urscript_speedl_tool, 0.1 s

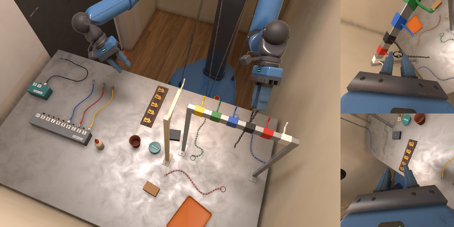R -192 840 650, 57 77 -29, -82 54 -19, 36. L 284 694 383, -16 62 -77, -18 75 64, 24. Base. Camera 1119, 0 89 46, 100 0 0

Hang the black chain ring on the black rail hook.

speedl(in_tool([0.000, 0.000, 0.000, 0.00, 0.00, 0.00]), a=5) # right
rq_move(158) # right
speedl(in_tool([0.004, 0.017, 0.073, 0.00, 0.00, 0.00]), a=5) # left
rq_move(203) # left
set_base([0.000, 0.000, 0.00])
